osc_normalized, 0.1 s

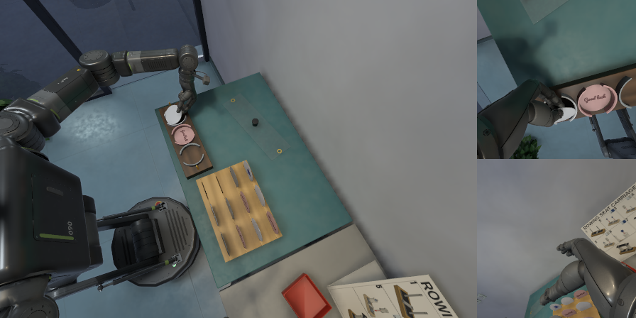R 462 -370 427, 41 90 -14, 91 -41 0, 96, tips 15 -12 123, 21 106 124, 4 106 125, -13 107 122, -28 104 102. L 437 351 72, -79 -37 -49, -45 -21 87, 0, tips 15 -40 124, 24 -52 126, 6 -52 125, -10 -42 56, -22 -42 51. Base. Camera 472 -249 840, 13 36 -92, 93 -37 -1

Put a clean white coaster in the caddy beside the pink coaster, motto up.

[0.000, 0.000, 0.000, 0.000, 0.000, 0.000, -1.00, 0.000, 0.000, 0.000, 0.000, 0.000, 0.000, 0.000, 0.000, 0.000, 0.000, 0.000, 0.000, 0.000, 0.000, 0.000, 0.005, -0.001, -0.026, -0.010, 0.044, -0.003, 1.00, -0.006, 0.032, 0.007, 0.006, -0.018, 0.006, -0.001, -0.019, 0.006, 0.000, 0.012, 0.000, 0.000, 0.000, 0.000, 0.000, 0.000, 0.000]
